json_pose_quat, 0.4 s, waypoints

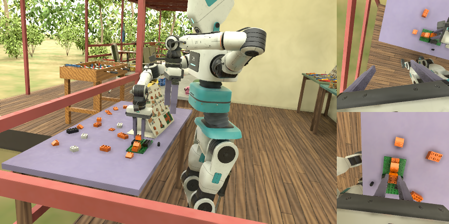R 424 43 73, -4 -12 -99, 92 -39 1, 30. L 329 362 325, 0 0 -100, 0 -100 0, 128. Base. Camera 552 1504 618, -18 -95 -26, -98 17 7
{"right": {"position": [0.424, 0.043, 0.073], "rotation": [0.037, 0.833, 0.550, -0.049], "gripper": 0.030}, "left": {"position": [0.329, 0.362, 0.325], "rotation": [0.000, -1.000, 0.000, 0.000], "gripper": 0.128}, "base": [0.000, 0.000, 0.000]}

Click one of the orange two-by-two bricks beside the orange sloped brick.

{"right": {"position": [0.424, 0.042, 0.056], "rotation": [0.037, 0.833, 0.549, -0.049], "gripper": 0.000}}
